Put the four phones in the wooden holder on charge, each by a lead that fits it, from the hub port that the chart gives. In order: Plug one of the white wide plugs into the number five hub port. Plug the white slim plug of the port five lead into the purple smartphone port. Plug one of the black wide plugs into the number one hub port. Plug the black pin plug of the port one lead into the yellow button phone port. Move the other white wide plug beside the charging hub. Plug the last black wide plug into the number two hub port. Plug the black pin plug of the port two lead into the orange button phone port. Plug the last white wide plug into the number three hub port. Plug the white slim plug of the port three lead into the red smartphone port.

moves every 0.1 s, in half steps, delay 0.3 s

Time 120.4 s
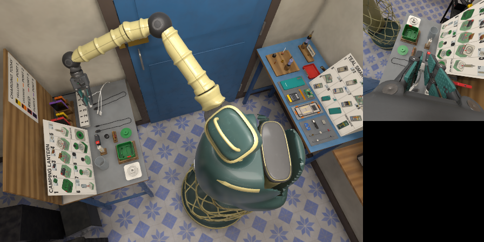C566 R363800420516581443404500472015e467722475

R519418512510500501500
R519420509511500503500e531462491
R523420508511500503500e532464492
R526420505511498503500e536460488
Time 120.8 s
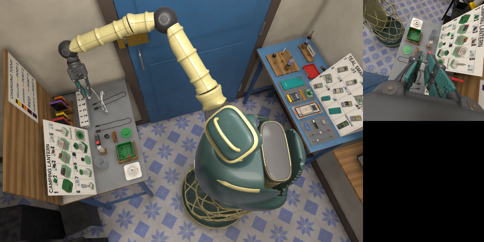C566 R367780424515585449404500472015e476711473

R528422502513498504500e536458485
R531422499514500502500e538460484
R530426498513500501500
R527434498511500503500
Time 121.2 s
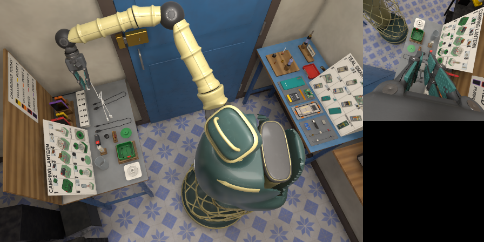C566 R372765425513589455404499472015e481705472

R518450498509500503500
R514464500507500501500
R508478500
R503490500
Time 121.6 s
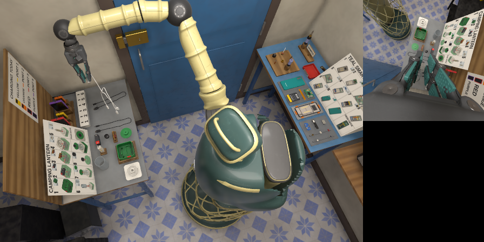C566 R378750425510592463404499472015e489697468

hold
hold
hold
hold
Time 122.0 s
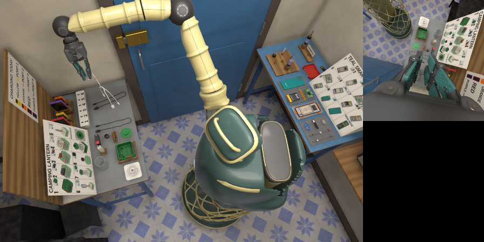C566 R379747426510593465404500472015e492694466

hold
hold
hold
hold
